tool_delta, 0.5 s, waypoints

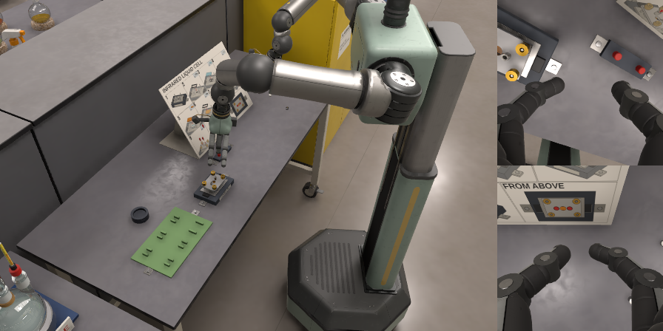R 33 1003 1585, -41 89 19, 42 0 91, 17, tips 0 -18 145, 23 103 129, 0 16 146, -23 102 130. L -101 1025 1228, -9 99 8, 3 -7 100, 45, tips 0 40 145, 23 -102 129, 0 -23 147, -23 -103 129. Base. Camera 1146, 0 67 74, 100 0 0

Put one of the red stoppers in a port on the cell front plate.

R500500500500500500501t500500500i500500500m500500500r500500500 L504520503497505515476t500483500i500500500m500507499r500500500 B500500500
